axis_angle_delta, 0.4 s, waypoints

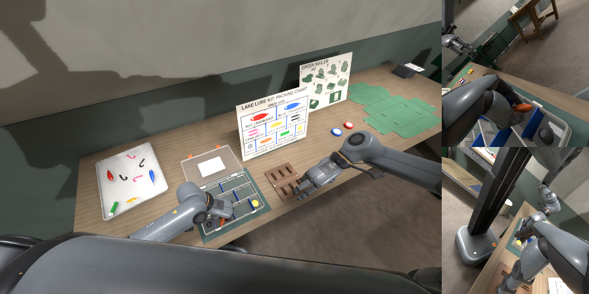R 376 -300 155, -6 5 -100, -50 86 7, 96, tips 17 -13 122, 29 105 124, 6 107 125, -13 40 66. L 270 11 39, 0 -5 -100, -6 100 -5, 6, tips 17 -29 124, 25 -59 126, 6 -44 68, -13 -41 60. Base. Head 6 54. Camera 123 7 729, 58 6 -81, 10 -99 0

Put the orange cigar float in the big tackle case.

right position: 0.0 0.1 0.0; rotation: 0.43 -0.37 0.82 0.7; thumb: 0.0 0.0 0.0; index: 0.1 0.2 -0.1; middle: 0.0 0.0 0.0; ring: 0.0 0.0 0.0
left position: 0.0 0.0 -0.6; rotation: -0.47 -0.40 -0.79 0.6; gripper: 0.9; thumb: 0.0 0.3 0.0; index: 0.0 -0.3 0.0; middle: 0.0 0.0 0.0; ring: 0.0 0.0 -0.1
base: 0.0 0.0 0.0
